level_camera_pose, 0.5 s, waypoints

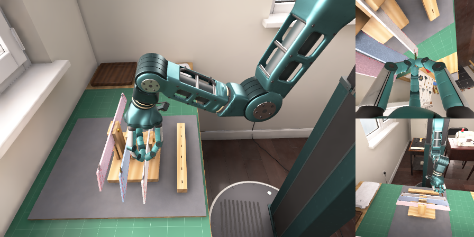R -111 464 362, -8 92 -39, 44 -32 -84, 1, tips 0 -8 152, 8 5 152, -8 4 152. Base. Camera 649, -3 68 74, 100 4 0
R472616341492592461544468416001t500500500i500500500m500500500 B500500500

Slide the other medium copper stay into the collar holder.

R470616340492592461544468416000t500503499i496497497m503498498
